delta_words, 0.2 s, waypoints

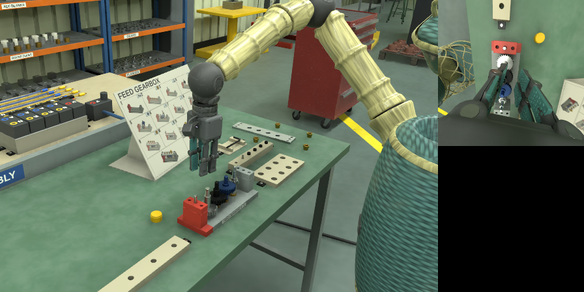R -18 541 1001, 0 100 0, -67 0 74, 26. Base. Camera 1527, 2 44 90, 100 -4 0

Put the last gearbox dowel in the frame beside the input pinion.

R right 20 up 1 away 48 ccw 2 B500500500
